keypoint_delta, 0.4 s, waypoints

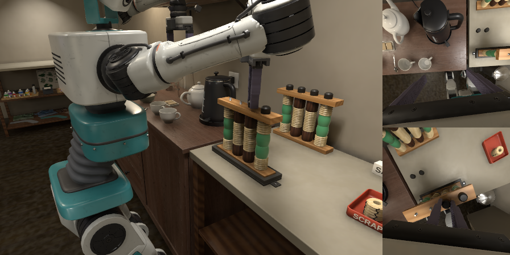R 183 218 743, 0 100 0, -3 0 -100, 26. L -48 129 1065, 0 100 0, 56 0 -83, 128. Base. Camera 443, -1 37 93, 100 2 0

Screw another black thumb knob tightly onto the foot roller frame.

R500502500515500465485500536 L500500500 B500500500
